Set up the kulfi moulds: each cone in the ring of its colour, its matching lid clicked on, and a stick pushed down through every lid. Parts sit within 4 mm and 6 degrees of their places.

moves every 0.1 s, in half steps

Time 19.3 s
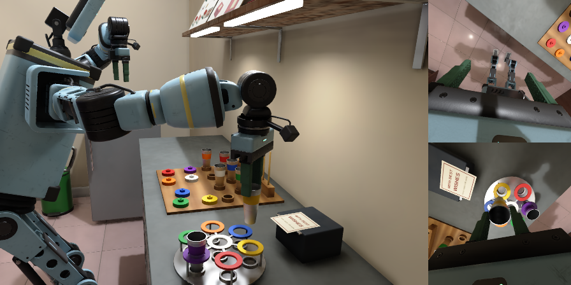C515 R524568412500600501448500415040e448527415 L403525597500600500558500418110e360503653

hold
hold
hold
R499526498
R499554498
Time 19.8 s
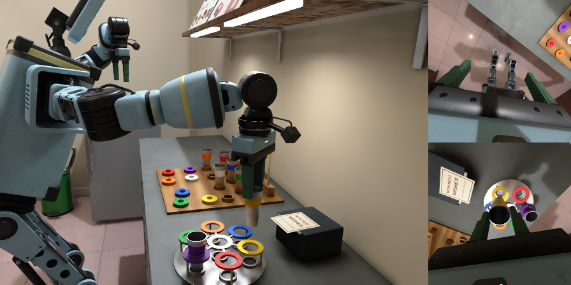C515 R524569411500600500447500415040e448527415 L403525598500600500558500418110e360503653

R499566498
R500570500
R498566501
R498560501
R500546500
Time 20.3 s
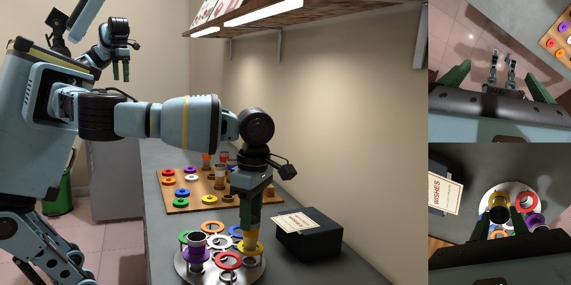C515 R524587411500600500447500415040e446528414 L403525598500600500558500418110e360503653

R500532500
R500516500
hold
hold
R500502500
R500504500
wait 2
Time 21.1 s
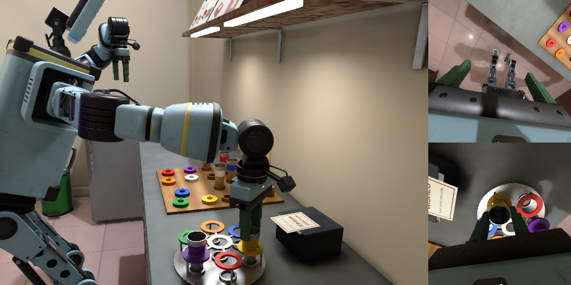C515 R524593411500600500447500415040e447529414 L403525598500600500558500418110e360503653

R500502500501500502518
R500496500
R501474502
R499452510
R500458545500490500500
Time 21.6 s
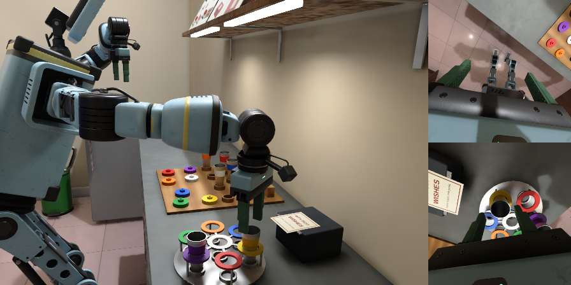C515 R524587413500600500448500415058e447528414 L403525597500600500558500418110e360503653

R502476582500480500500
R501490599500476500500
R501496603500474500500
R502498605500474500500
R501498603500476500500
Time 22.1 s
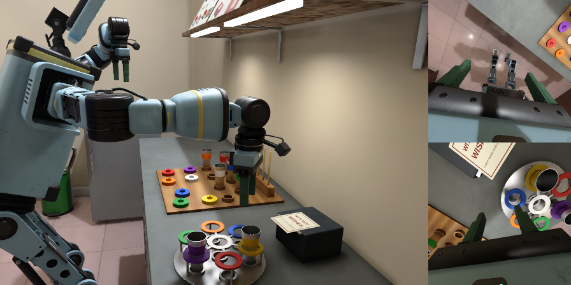C515 R524584437500600500467500406058e450529416 L403525598500600500558500418110e360503653

R499498604500474500500
R500496602500474500500
R501498603500474500500
R501498603500474500500e538504538
R501496603500474500500e540506545
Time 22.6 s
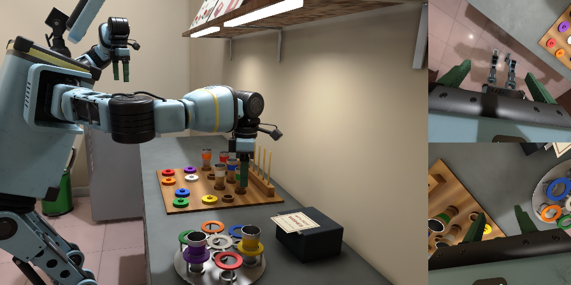C515 R524584468500600499493499400058e458532425 L403525598500600500558500418110e360503653

R503494602502476499500e540508548
R501500603501474502500
R502498600500474500500
R501498603500474500500
R501498599500476500500
